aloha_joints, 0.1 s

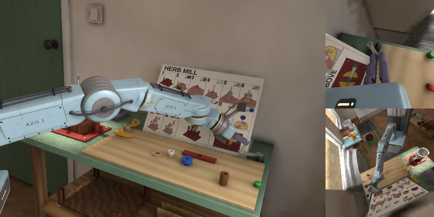R joints -6 70 13 37 -85 40 -118, 922 62 81, 82 -31 -49, -31 -95 7, 7. Torso joints 361. Base. Camera 410 -625 429, 29 91 -30, 96 -28 7
[-0.106, 1.229, 0.223, 0.653, -1.487, 0.690, -2.066, 0.09, 0.361, 0.000, 0.000, 0.000]

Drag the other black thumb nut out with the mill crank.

[-0.107, 1.233, 0.226, 0.643, -1.484, 0.693, -2.074, 0.00, 0.361, 0.000, 0.000, 0.000]
